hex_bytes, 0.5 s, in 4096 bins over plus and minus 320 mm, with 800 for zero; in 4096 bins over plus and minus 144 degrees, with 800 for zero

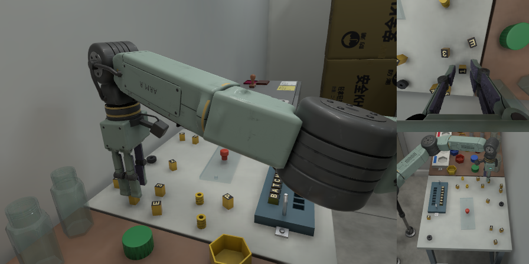R -146 278 446, 0 100 1, -31 1 -95, 32. Base. Camera 332, -2 36 93, 100 5 0

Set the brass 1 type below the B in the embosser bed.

80380082D7F9800807BBE800800800
